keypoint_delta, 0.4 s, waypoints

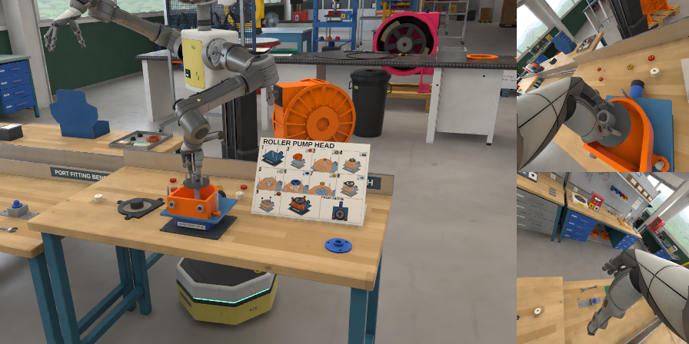R -739 172 1859, 0 100 0, -84 0 -54, 104, tips 9 -10 133, 25 112 135, 7 113 135, -11 113 131. L -233 592 1540, 1 100 -3, 40 -3 -92, 23, tips 15 -30 134, 25 -69 135, 6 -69 135, -11 -46 60. Base. Camera 1638, -1 35 93, 100 2 0

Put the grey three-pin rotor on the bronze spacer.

R500500500 L500522500494500514506499487t502467487i498518494m500517493r500501500 B500500500
